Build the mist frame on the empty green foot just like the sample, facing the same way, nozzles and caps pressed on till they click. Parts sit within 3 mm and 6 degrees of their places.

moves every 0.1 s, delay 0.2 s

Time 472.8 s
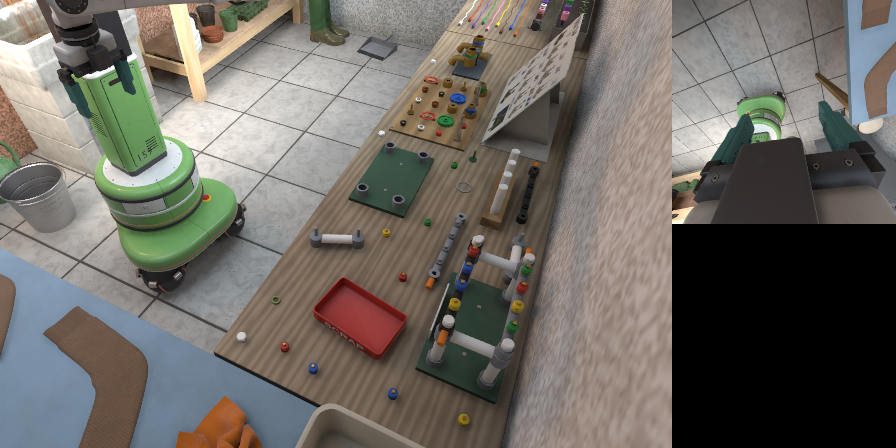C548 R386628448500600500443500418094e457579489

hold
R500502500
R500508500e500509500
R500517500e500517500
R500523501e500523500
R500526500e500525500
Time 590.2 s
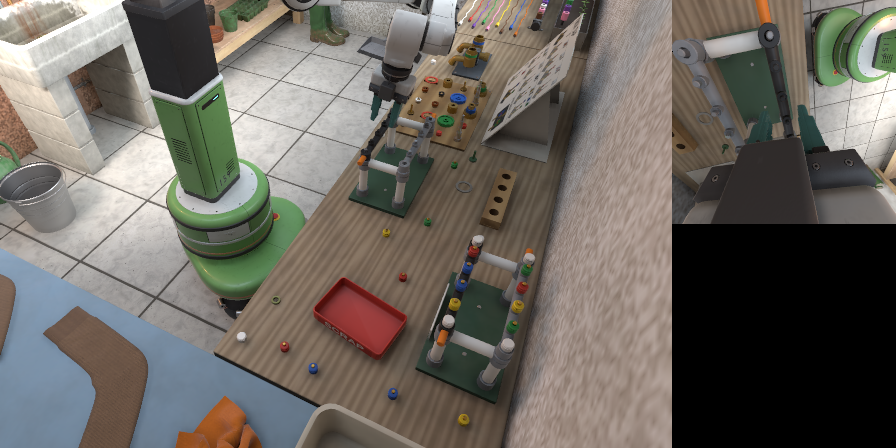C548 R532663486489599506410487543039e562613562

R528498455498500497500
R529508453498500497500
R529512453498500496500e507500464
R528518455498500496500e504503463
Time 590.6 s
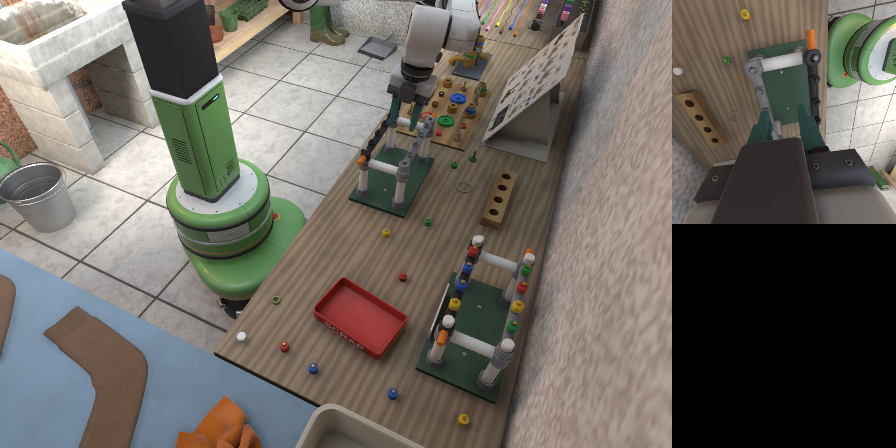C548 R542657469492600504410492543039e567607548

R527524458498500496500e502507467
R524533463498500497500e499514470
R521541468498500497500e497520474
R515547476e496523481
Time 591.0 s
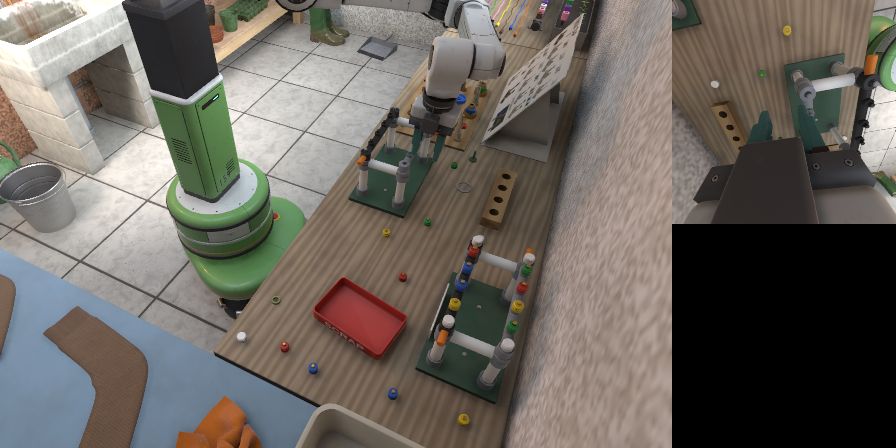C548 R554666450497600502410497543039e569608532

R510552484499500498500e495525488
R506551492e494525494
R502546497
R500533500
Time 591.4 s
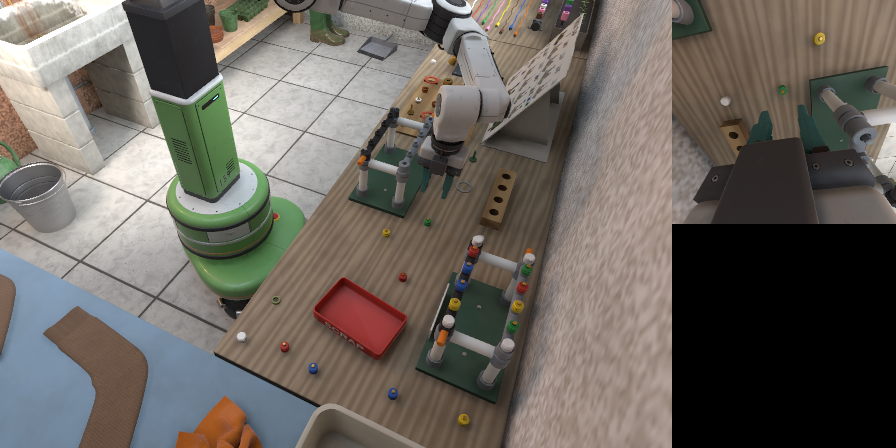C548 R560686441500600501410499543039e568617523

R499520501
R500509500
hold
R500500500
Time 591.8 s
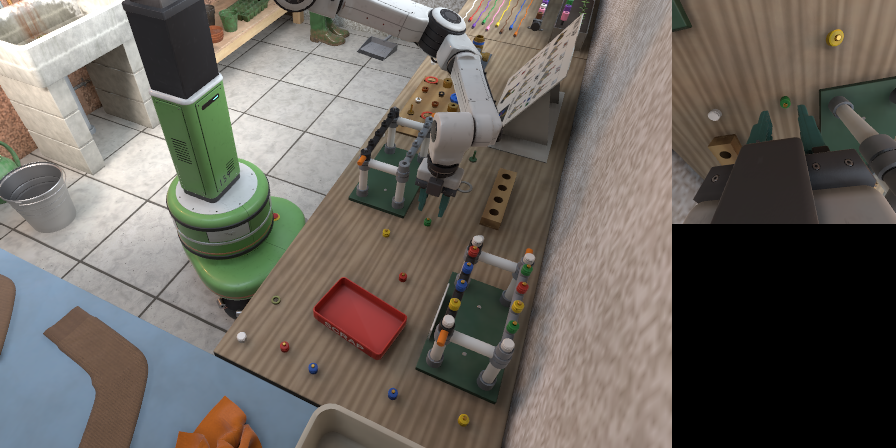C548 R560698441500600500410500543039e565625522

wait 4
R499506501
R498512501
R498519501
R499522500
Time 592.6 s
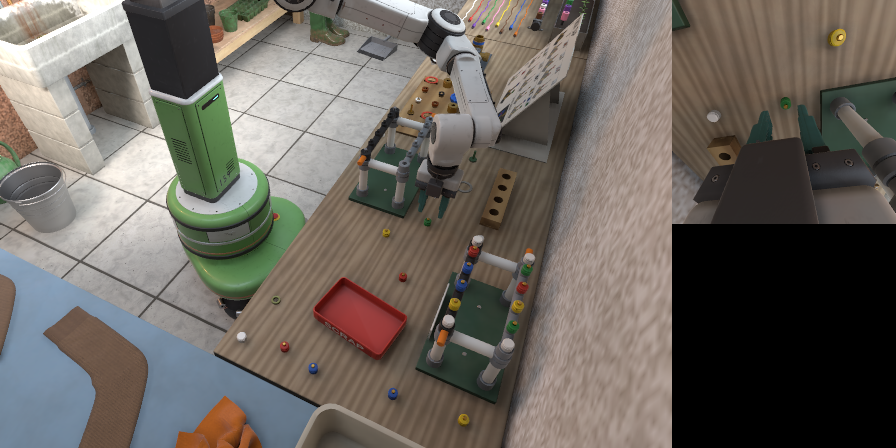C548 R560699441500600500410500543039e565626522

R500519500
R500513500
R500507500
R500503500
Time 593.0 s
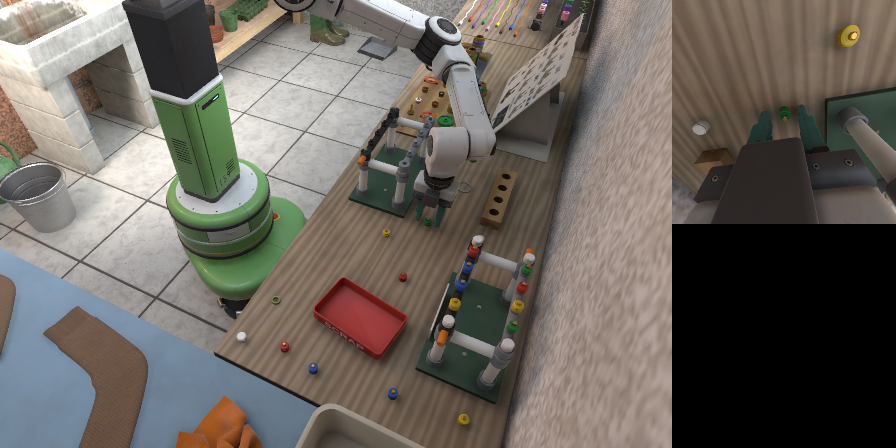C548 R560708441500600500410500543039e563631521

hold
hold
R499500500500500500461
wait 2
R500499500
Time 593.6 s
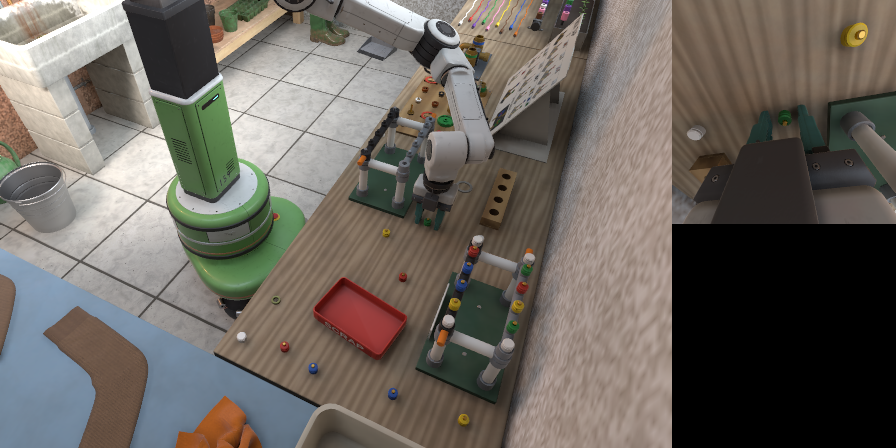C548 R560710441500600500410500543039e563632521

hold
hold
hold
hold
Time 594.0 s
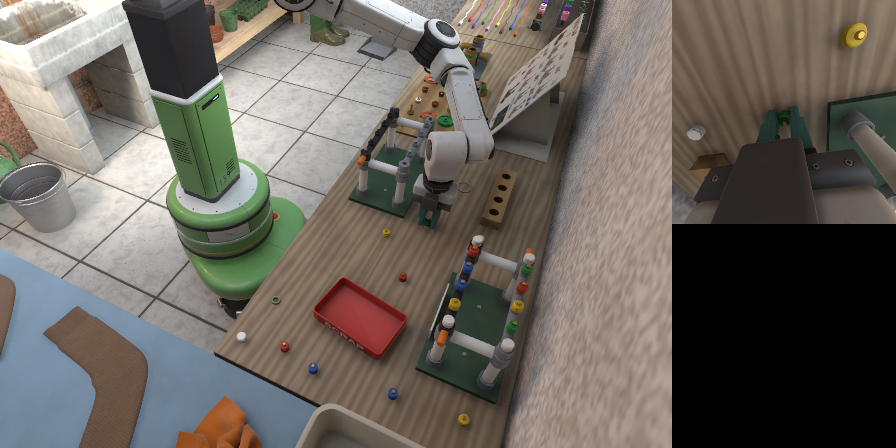C548 R560710441500600500410500543017e563632521

R500499500
R500494500e502494500
R500487500e504490501
R500475500e506485503
R500465500
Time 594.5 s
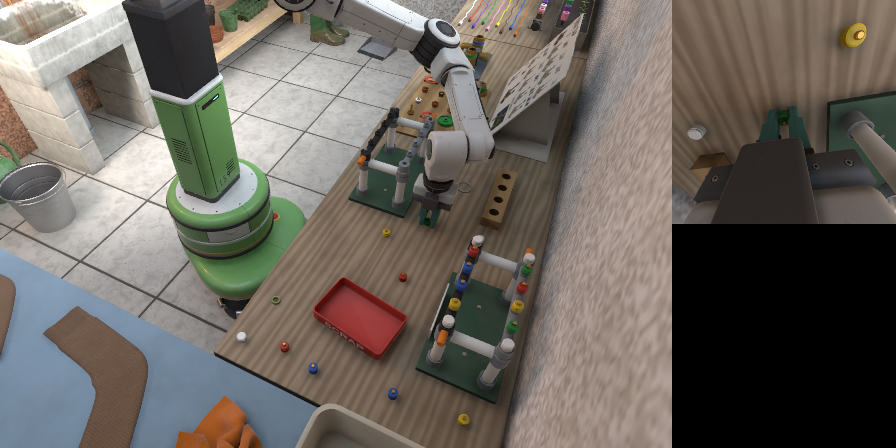C548 R560709441500600500410500543017e563631521

R499455501
R499451502
R497449506e507474506
R493450510e507472510
